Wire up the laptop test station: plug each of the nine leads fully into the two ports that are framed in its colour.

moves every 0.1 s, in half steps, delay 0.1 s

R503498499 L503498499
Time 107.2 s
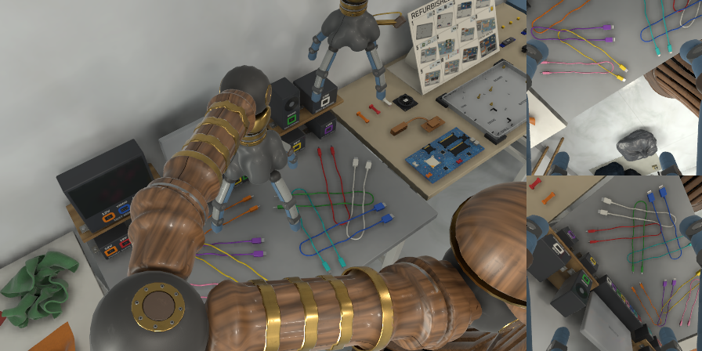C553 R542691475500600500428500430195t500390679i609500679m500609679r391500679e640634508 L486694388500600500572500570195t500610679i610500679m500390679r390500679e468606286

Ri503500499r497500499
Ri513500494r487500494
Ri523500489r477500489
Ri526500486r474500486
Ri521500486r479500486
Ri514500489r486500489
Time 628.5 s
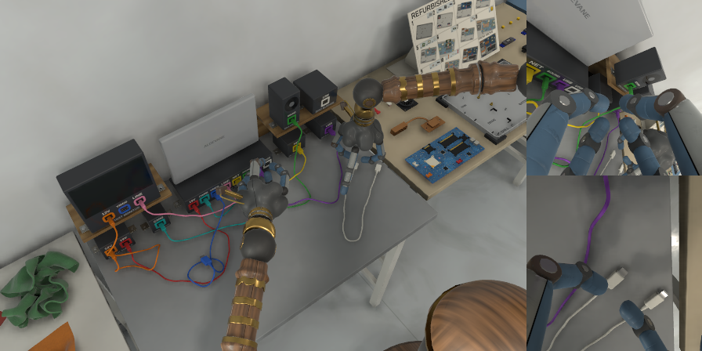C553 R560787482500600500592500461028t500476663i645500658m500523663r354500658e661693464 L488746443505525597470408525025t500523679i522500679m500478679r478501679e474734271

R503538499
R501524498
R503516499
hold
hold
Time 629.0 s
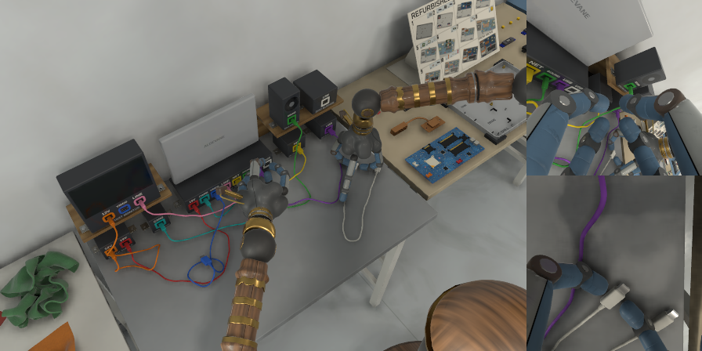C553 R560796482500600500592500461027t500476663i645500659m500523663r354500658e660698463 L488746443505525597470408525025t500523679i522500679m500478679r478501679e474734271

Rt500503500m500497500
Rt500505500m500495500
R501502498t500505500
Rt500505500m500495500
Rt500504501m500496501
Rt500504501m500496501
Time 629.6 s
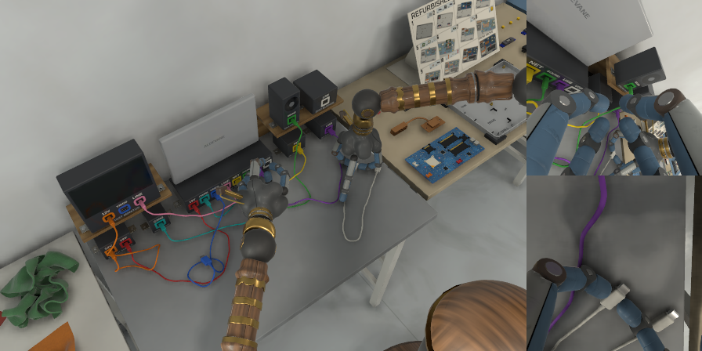C553 R560796482500600500592500461015t500483662i645500659m500517662r354500658e660698463 L488746443505525597470408525025t500523679i522500679m500478679r478501679e474734271

Rt500500499i500500499m500499499
Rt500502497i498500502m500495496r503500503
Rt500504495i494500505m500492493r508500506
Ri492500506r509500508
Rt500505497i491500507r508500506
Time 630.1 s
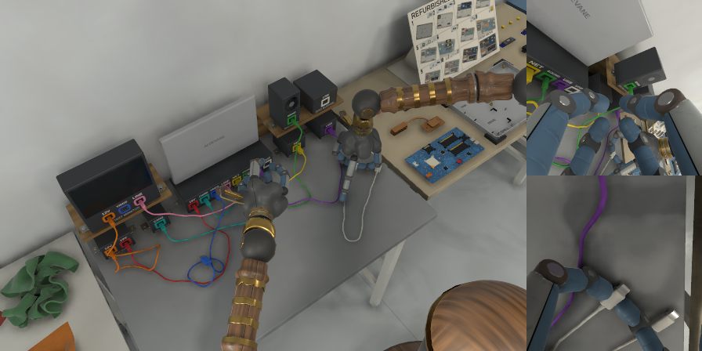C553 R560796482500600500592500461013t500484662i641500662m500516662r357500660e660698463 L488746443505525597470408525025t500523679i522500679m500478679r478501679e474734271

Rm500493496r508500506
Ri492500506r508500506
Ri492500506r508500506
hold
Ri492500506r508500506
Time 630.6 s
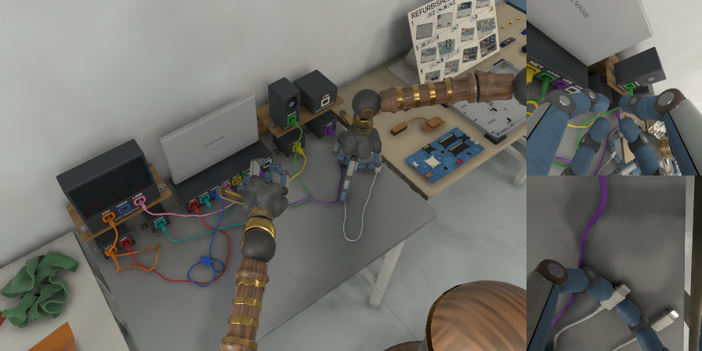C553 R560795482500600500592500461012t500484662i637500665m500516662r361500664e660698463 L488746442505525597470408525025t500523679i522500679m500478679r478501679e474734271

R503502499
R503496499e495508498
R503490499
R503484499r508500506
R501476498r508500505
R501466498
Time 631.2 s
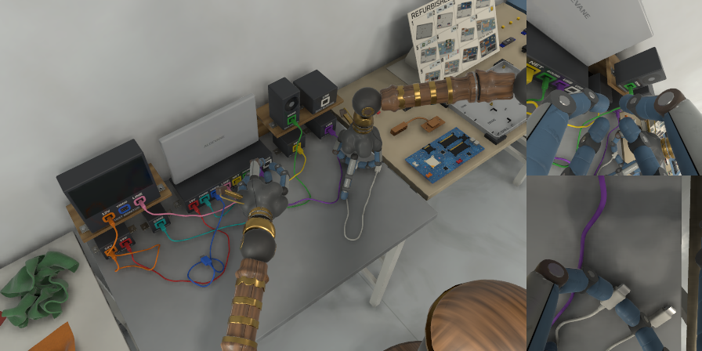C553 R561794482500600500592500461012t500484662i631500670m500516662r368500669e661698463 L488746443505525597470408525025t500523679i522500679m500478679r478501679e474734271

R501460498
R501456498r505500503
R503456499r506500503
R501464498
R501476498
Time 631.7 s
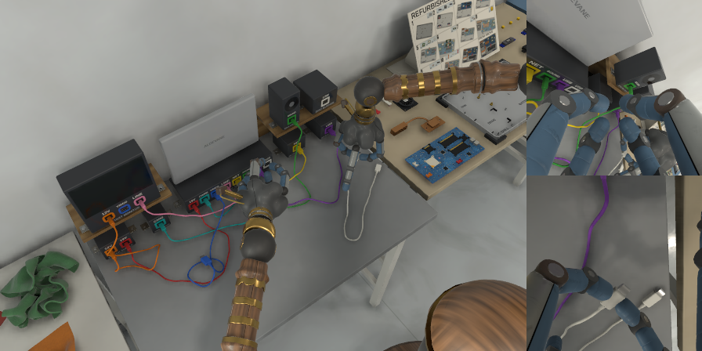C553 R561783482500600500592500461012t500484662i630500671m500516662r377500674e662692465 L488746443505525597470408525025t500523679i522500679m500478679r478501679e474734271

R503488499r503500501
Rr504500502
R501498498
hold
R501494498t500506496m500491494r501500500 L503498497501500498500
R502478496t500509493m500485489r500500499 L518502495501498494500
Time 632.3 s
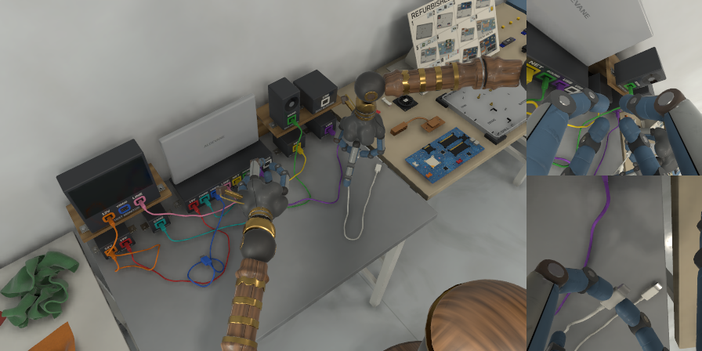C553 R560780482500600500592500461012t500484662i630500671m500516662r383500677e662691465 L488746443505525597470408525025t500523679i522500679m500478679r478501679e474734271

R497456492500496500500t500510493 L533506491500498489500
R488438479500488500500m500485489r500499500 L542508488503504479500
R479426464500478500500r500500501 L547508488505512469500e486484496
R470428449503472508500r501500501 L547510488509518465500
R466440443504472520500 L549510489511522461500
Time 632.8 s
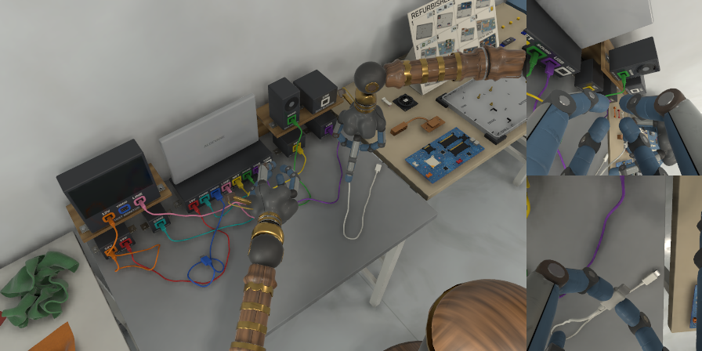C553 R557765476499600501596502473011t500485661i630500671m500516661r383500677e662682467 L499748440514520597454415525025t500523679i522500679m500478679r478501679e475734268

R472458450504476535500e553522493 L552508491511524461500
R480472461505482546500e580550483 L555506494511522461500
R484480467506486551500 L556504497512520468500
R486482467505486553500 L555502499511520474500
R482484466502486554500 L549500498507514484500
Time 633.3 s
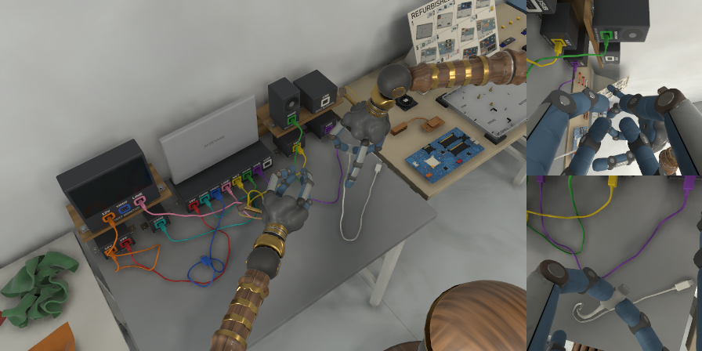C553 R549756465467594504594533491011t500485661i630500671m500516661r385500677e677689464 L512749439535502594433431527025t500523679i522500679m500478679r478501679e462717276

R480486467500486555500 L539498500503506493500
R480488467500486555500 L524498500
R481490469498486554500
R480494471498486554500 L501498498
R477496472496488553500
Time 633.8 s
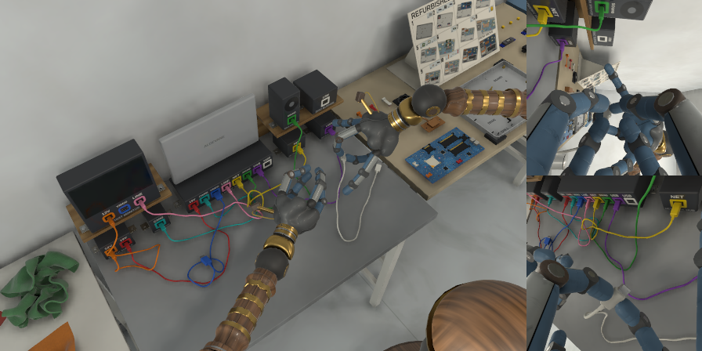C553 R542751456426567496567574503011t500485661i630500671m500516661r385500677e698713450 L521749439541496591429435529025t500523679i522500679m500478679r478501679e461717281

R478496477494492552500
R479498479495496550500
R480502480495498546500
R480502482495498541500
R478500486496500533500e466586425 L509498500502504501500
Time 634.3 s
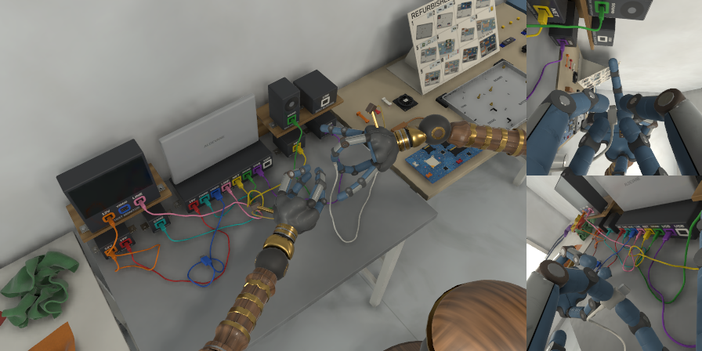C553 R535749449404526488526597503011t500485661i630500671m500516661r385500677e703736430 L520749439541496591430435529025t500523679i522500679m500478679r478501679e461717282

R475500487499502522500 L521498503502512501500
R481500489500500511500 L527496503500512500500e479460546
L528496502500506500500e493486525
R501498498 L524496500e505510509
L518496499e506514505
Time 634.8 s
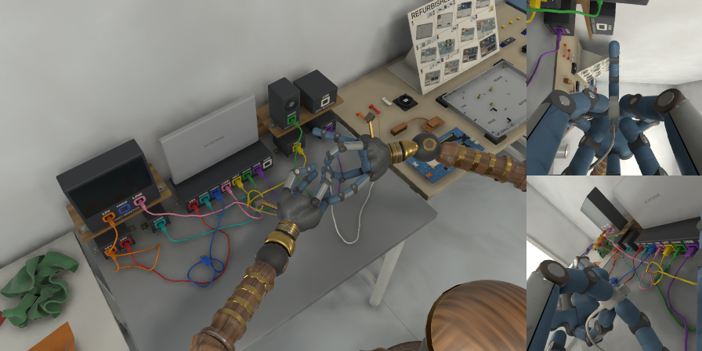C553 R529749447401508488508600501011t500485661i630500671m500516661r385500677e697750418 L525749440547495588432435533025t500523679i522500679m500478679r478501679e458712288

L510496498e502506505
Le500502504
hold
hold
L503500499
L505498498497496501500
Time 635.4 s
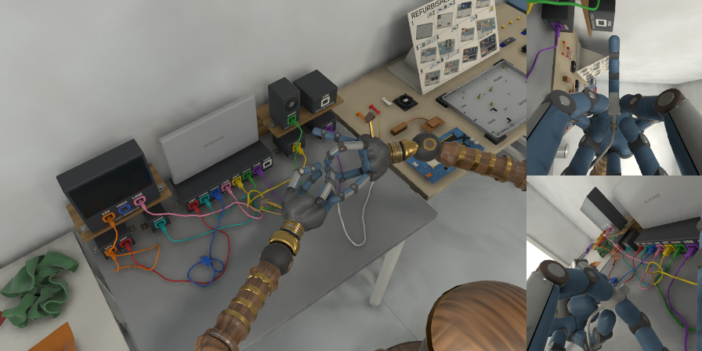C553 R530748447401508488508600501011t500485661i630500671m500516661r385500677e697750418 L528749440547495588432435533025t500523679i522500679m500478679r478501679e459714288

L507498499496492500500t500497500i497500500m500503500r503499500
L505496498t500491500i492500500m500505500r505499500
L503498497500498500500t500495500i490500500m500506500r506500500
Lt500494500i494500500m500506500r506500500
Lt500496500i495500500m500506500r506500500
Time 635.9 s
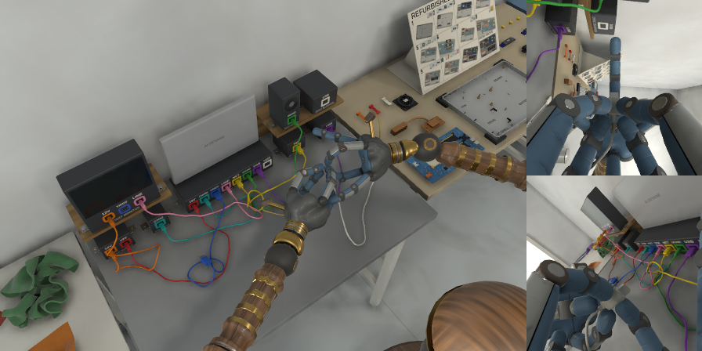C553 R530748447401508488508600501011t500485661i630500671m500516661r385500677e697750418 L528749440544497590431435532014t500516679i517500679m500482679r482500679e462719284

Lt500496498i496500497m500505497r505500497
Lt500491495i486500493m499514492r514500492
Lt500499500i499500500m499504499r504499499
hold
L503498499m498503500
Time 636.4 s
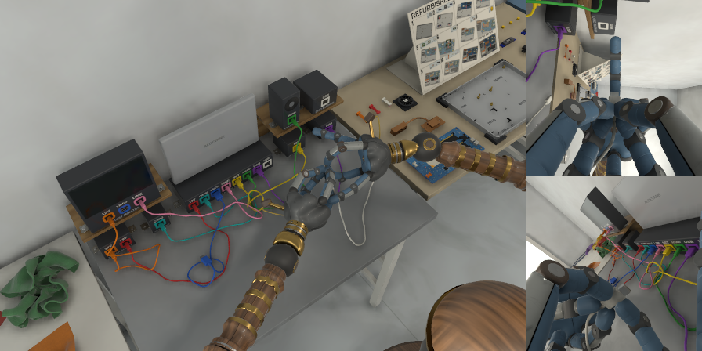C553 R530748447401508488508600501011t500485661i630500671m500516661r385500677e697750418 L528749440544497590431435532007t500512679i512500679m501486680r486501680e462719284

L504498500m498504499r504499499
L504498500m498505498r505498498
L505498498
Lm497505497r506498497
Rt500507495m500488492 Lm497506497
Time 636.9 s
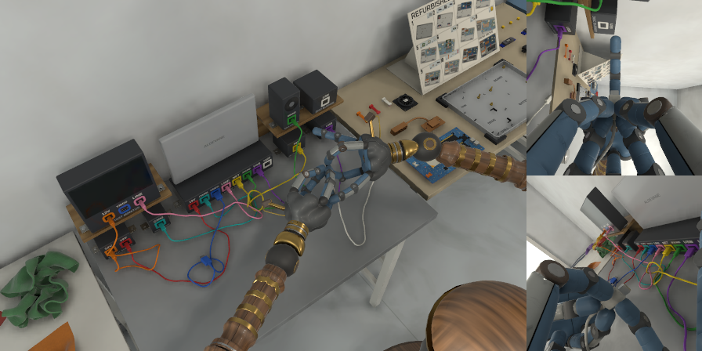C553 R530748447401508488508600501011t500485661i630500671m500516661r385500677e697750418 L529749440544497590431435532007t500513679i512500679m501486680r486501680e462720283

Rt500502498m500496497 L502498501m496506497
Rt500499500m500501500 Lm496506496r506497496
Rt500499500 Lm496507496
Rt500498500m500502500 Lr507497496
Rt500498500m500502500 L503498499m495507496
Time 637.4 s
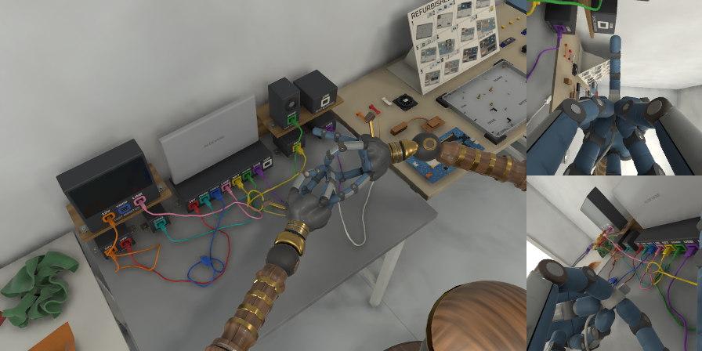C553 R530748447401508488508600501014t500483662i630500671m500517662r385500677e697750418 L529749440544497590431435532007t500513679i512500679m501486680r486501679e462720283

Rt500494500i503500498m500506500r494500497
Rt500494500i508500494r483500491 Lr508496497
Rt500496501i507500495m500505501r477500486 Lm495508496r508496496
Rt500498501i506500496r482500488
Ri505500496r486500490 Lm494508495r508495495
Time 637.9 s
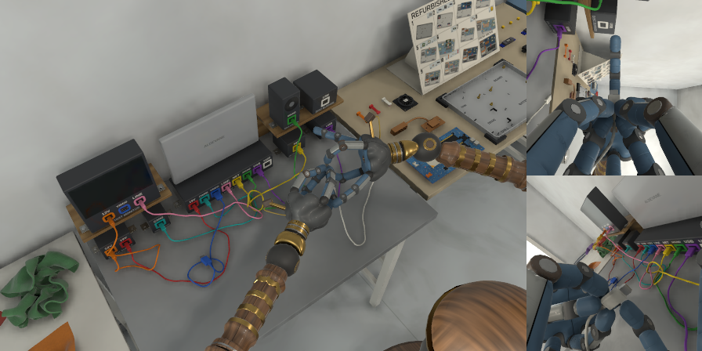C553 R530748447401508488508600501027t500477662i634500667m500523662r370500670e697750418 L529749440544497590431435532007t500513679i512500679m501486680r487501680e462720283

Ri505500496r491500493 Lm494509495r509495495
Ri505500496r494500495
Ri505500496
Ri505500496
Ri505500495r499500499 Lm493509495r510495495
